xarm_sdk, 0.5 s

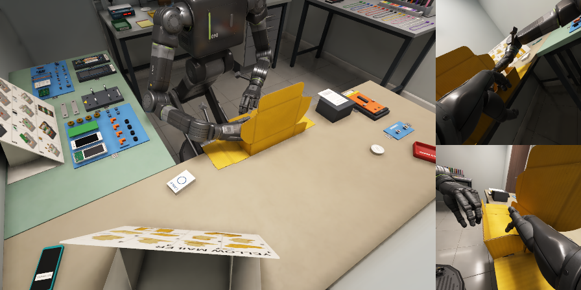R 409 -152 826, -20 55 -81, 59 73 35, 0, tips 55 104 74, 25 81 124, -4 128 123, -18 145 97, -39 124 83. L 322 -54 831, 32 -47 -82, -46 68 -57, 52, tips 15 -13 124, 24 -81 125, 7 -80 125, -10 -40 66, -22 -39 60. Base. Camera 948 -649 1524, -56 40 -73, 58 81 -1
right.set_servo_cartesian([408.6, -152.1, 825.5, 156.6, -28.3, 152.5])
right.set_gripper_position(0)
right.move_thumb(55.1, 104.3, 74.1)
right.move_index(24.6, 80.9, 124.3)
right.move_middle(-3.5, 128.5, 123.2)
right.move_ring(-17.9, 145.3, 97.4)
right.move_little(-39.1, 124.2, 83.2)
left.set_servo_cartesian([322.3, -54.4, 831.0, -145.1, 0.0, -145.7])
left.set_gripper_position(460)
left.move_thumb(14.6, -13.3, 124.3)
left.move_index(23.8, -80.5, 125.5)
left.move_middle(6.5, -80.0, 125.4)
left.move_ring(-10.2, -40.1, 65.8)
left.move_little(-21.7, -38.8, 60.0)
base.move(0.0, 0.0, 0.0)

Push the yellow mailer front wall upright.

right.set_servo_cartesian([412.5, -155.1, 810.3, 157.7, -22.2, 152.2])
right.move_thumb(55.2, 104.7, 74.3)
right.move_index(24.2, 81.6, 124.8)
right.move_middle(-3.3, 129.1, 123.2)
right.move_ring(-17.8, 145.0, 97.2)
right.move_little(-39.8, 123.4, 84.9)
left.set_servo_cartesian([342.5, -56.0, 840.8, -145.3, -0.1, -145.7])
left.set_gripper_position(465)
left.move_thumb(14.7, -13.1, 124.3)
left.move_index(23.9, -80.9, 125.5)
left.move_middle(6.5, -80.4, 125.9)
left.move_ring(-10.3, -40.2, 65.8)
left.move_little(-21.4, -38.8, 59.8)
base.move(-0.1, 0.0, 0.0)
